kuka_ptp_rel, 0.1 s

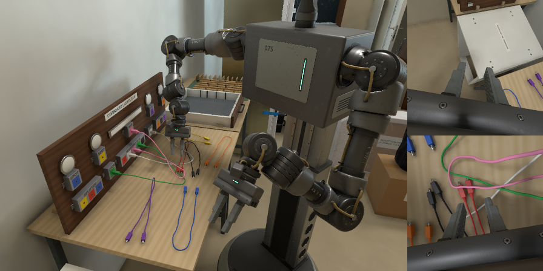R joints 57 79 -111 124 -20 -26 68, 318 -379 900, 28 26 -92, 68 -74 0, 32. L joints 19 10 -23 125 -20 -103 50, 543 180 1068, 66 9 -75, 13 -99 0, 32. Torso joints 887. Base. Camera 858 527 1572, -53 -69 -49, -79 61 0

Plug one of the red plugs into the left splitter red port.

R: PTP_REL {A1 0.04, A2 0.21, A3 -0.05, A4 0.03, A5 -0.47, A6 -0.12, A7 0.06}
